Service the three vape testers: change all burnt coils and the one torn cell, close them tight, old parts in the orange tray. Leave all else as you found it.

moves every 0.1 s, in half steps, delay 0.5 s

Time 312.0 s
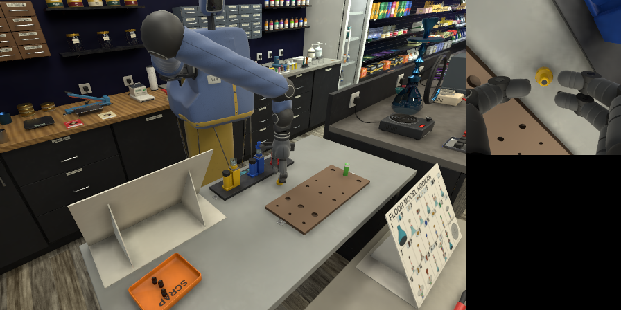C530 R543654474500600500502500600029t500474658i515527660m485526659e454512446

Rt500498501i500501501m500501501
Rt500500501i500500501m500500501
Rt500504500i500495500m500495500
Rt500505500i500495500m500495500
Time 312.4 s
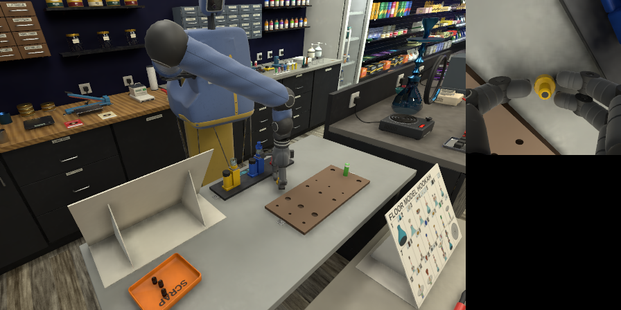C530 R543659474500600500502500600027t500475657i515524659m485524659e456515445

Rt500505500i500495500m500495500
Ri500495500m500495500
Rt500498500i500499500m500499500
Rt500500499i500499499m500499499
Rt500502498i500498498m500498498
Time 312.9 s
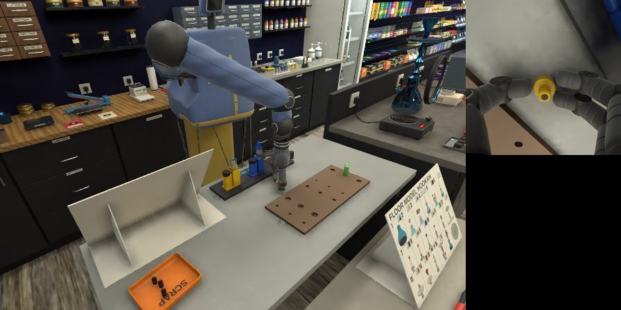C530 R543659474500600500502500600021t500478658i515521660m485521660e456516445

Rt500504497i500497498m500497498
Rt500504498
Rt500505499i500496499m500496499
Rt500504499
hold
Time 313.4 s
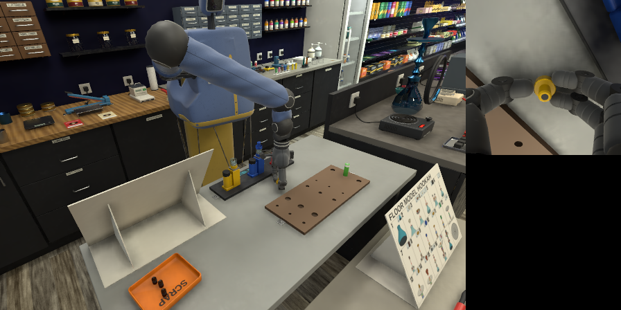C530 R543659474500600500502500600020t500477658i515519660m485519660e456516445

hold
R500482502
R500466502500496500500
R500446502500482500500
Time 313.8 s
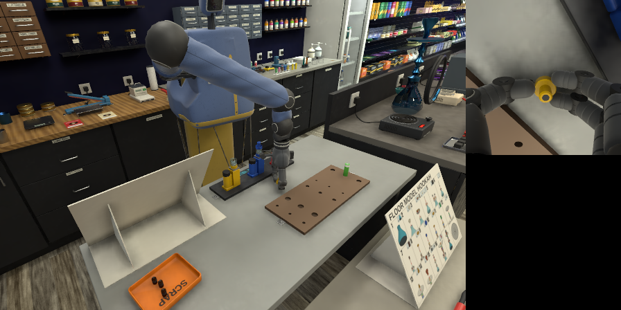C530 R543659474500600500502500600018t500479658i515519660m485518660e456516445

R502430502500462500500e488446514
R502412502500438500500e488424522
R502400502500418500500e485414529
R500398502500408500500e481414532
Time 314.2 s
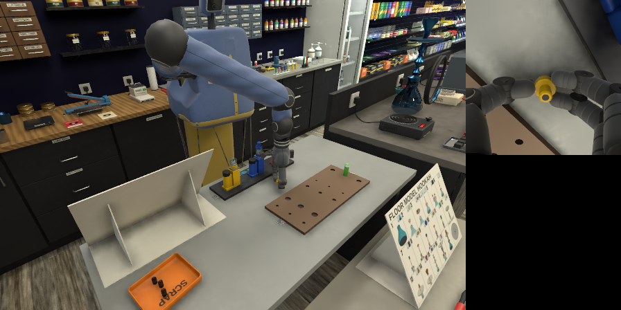C530 R543656474500600500501500600017t500479658i515519660m485518660e454514445

R500404502500406500500e482420534
R494416501500410502500e481428532
R484430501500412502500e475438529
R464452502502414500500e459452519
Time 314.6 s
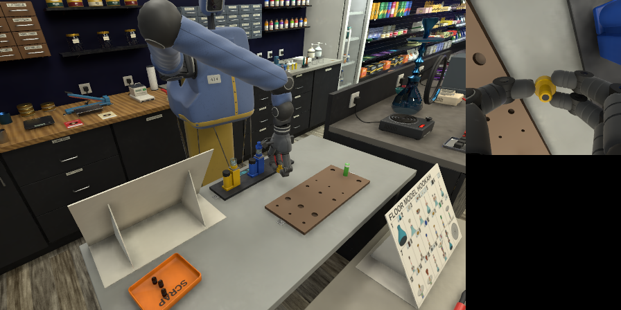C530 R543636474501600500451501587017t500479658i515519660m485518660e451498450

R443472502502414500500e446464514
R429490500500412500500e441474508
R425496501500408500500e439478509
R421498500500408500500e435480509
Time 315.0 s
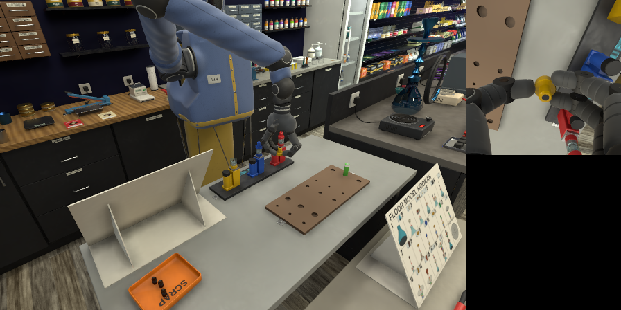C530 R541621474500600500411500545017t500479658i515519660m485518660e447481458

R417498500500408500500e431482510
R413498501500410502500e426486509
R411496501500412502500e421488510
R417500500500424500500e414512499
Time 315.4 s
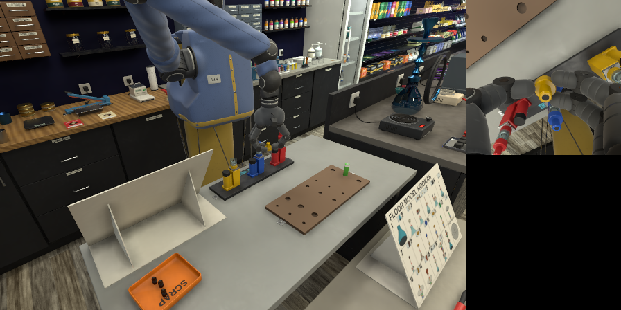C530 R527617473501600500402501479017t500479658i515519660m485518660e434474460

R425506501500438500500e409546479
R445518501500458502500e429570466
R474528501500476502500e461574462
R494524503500488502500e487554472
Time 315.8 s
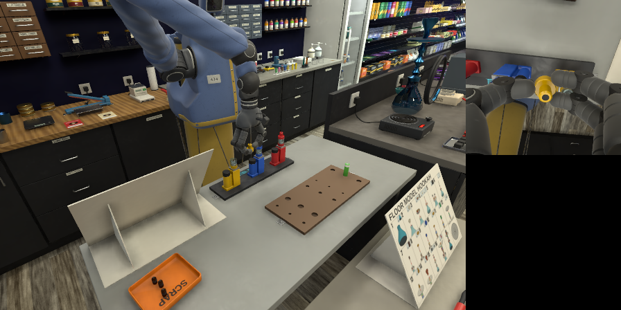C530 R508618473501600500436500423017t500478658i515519660m485518660e418470463

R501510504e496526487
hold
hold
hold
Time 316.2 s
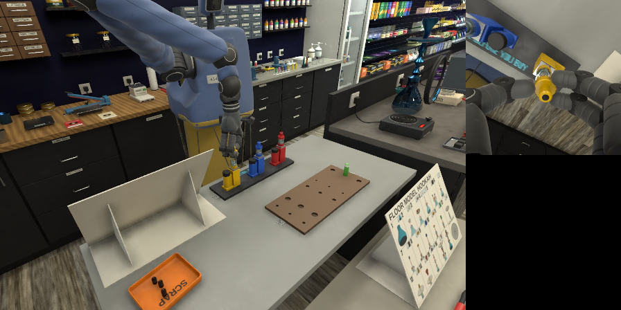C530 R496621472501600500466501406017t500479658i515519660m485518660e402481458

R501504504498502502500t500505498i500496498m500495498e498516490
R503510506i500495498e499528484
R503510506e493532483
R503506504t500506498m500495498e489530486
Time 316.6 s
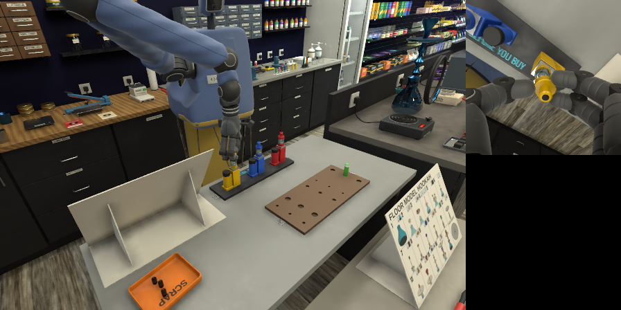C530 R496623472500600500468500405017t500478658i515519660m485518660e402484456

R501506504
R501504504500504500500
R500502502500524500500
R500500502500548500500
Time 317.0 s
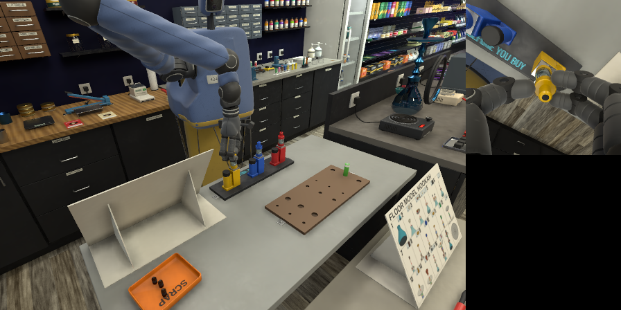C530 R496625473499600500467500406017t500479658i515518660m485518660e403488454

R500500502498570500500e491514493
R500500502498588500500e493510495
R498498502498596500500
R498498502500598500500e489514496
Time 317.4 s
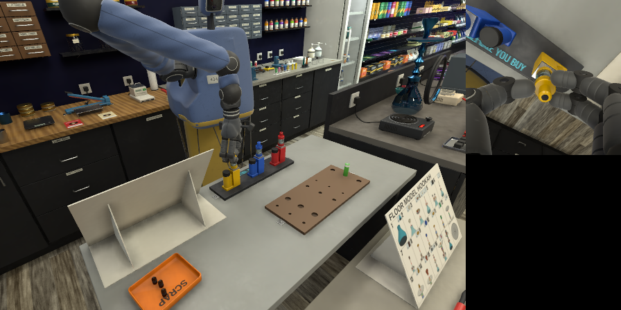C530 R496626473500600500455500410017t500479658i515518660m485518660e402491453

R498500502500598500500
R499500504498598500500e491514495
R499500504498600500500
R499498504500600500500e489514496
